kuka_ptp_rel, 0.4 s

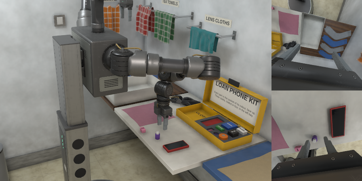R joints 88 28 -121 141 -71 -25 19, 310 -218 867, 1 0 -100, 1 -100 0, 48. L joints -8 147 17 100 -79 55 119, 397 455 1317, 0 0 -100, 0 100 0, 110. Torso joints 770. Base. Camera -403 -1389 1648, 39 83 -39, 90 -43 1

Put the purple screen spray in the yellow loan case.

R: PTP_REL {A1 -2.49, A2 -2.63, A3 -0.62, A4 0.14, A5 -0.43, A6 -2.54, A7 3.02}
L: PTP_REL {A1 0.04, A2 -0.09, A3 -0.06, A4 0.03, A5 0.00, A6 -0.05, A7 -0.04}
